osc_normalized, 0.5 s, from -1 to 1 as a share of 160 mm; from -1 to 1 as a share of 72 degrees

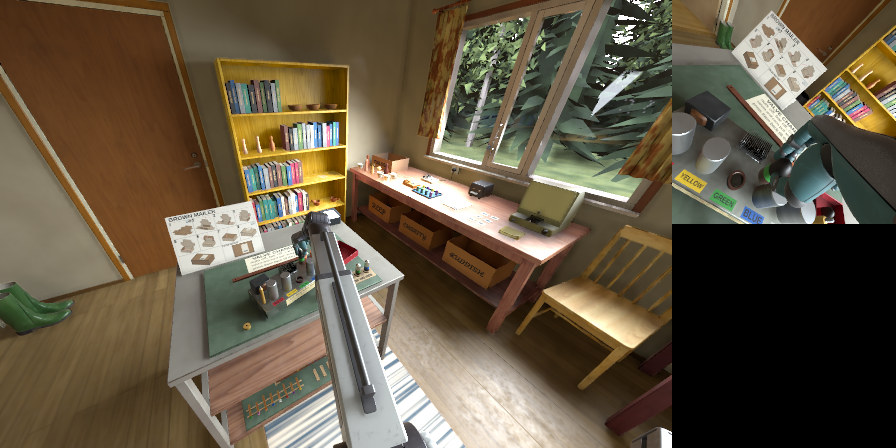R 708 -248 202, 0 -1 -100, 100 5 0, 17, tips 14 31 122, 24 61 123, 7 64 123, -8 29 64, -17 31 56. Base. Camera 24 114 797, 67 -54 -51, -63 -78 0

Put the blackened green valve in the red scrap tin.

[0.078, -0.332, 0.158, 0.001, 0.000, -0.071, 0.97, 0.000, 0.000, 0.000, 0.000, 0.021, 0.000, -0.004, 0.007, 0.001, 0.000, 0.000, 0.000, 0.000, 0.000, 0.000, 0.000, 0.000, 0.000]
